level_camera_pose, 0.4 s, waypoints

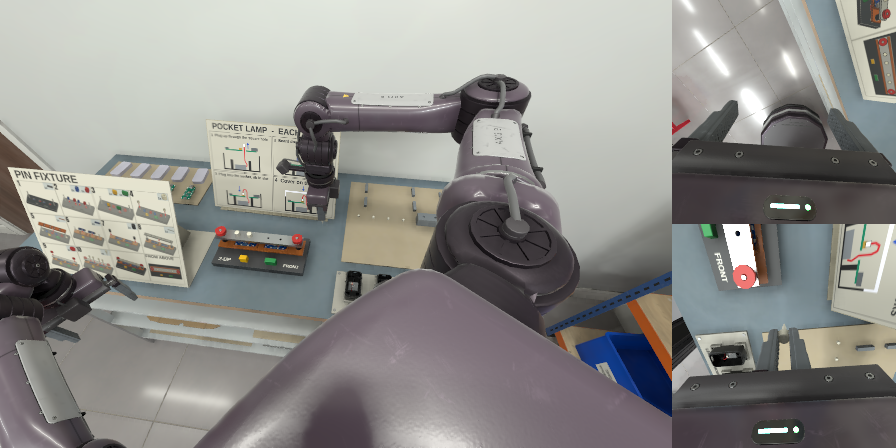R -36 529 451, 0 100 0, 13 0 99, 12. L -515 574 192, 0 100 0, 65 0 76, 110. Base. Head -49 52. Camera 680, 0 79 62, 100 0 0
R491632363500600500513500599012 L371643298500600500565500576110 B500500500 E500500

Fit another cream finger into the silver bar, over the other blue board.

R453633356500600500512500599000
